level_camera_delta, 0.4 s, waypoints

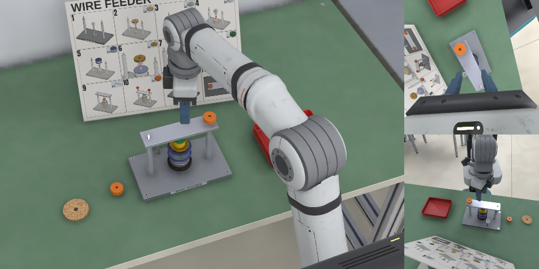R -16 1039 953, 0 100 0, 1 0 -100, 44. Camera 2099, 1 76 65, 100 -2 0

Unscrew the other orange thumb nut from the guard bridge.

R554538526500591499500
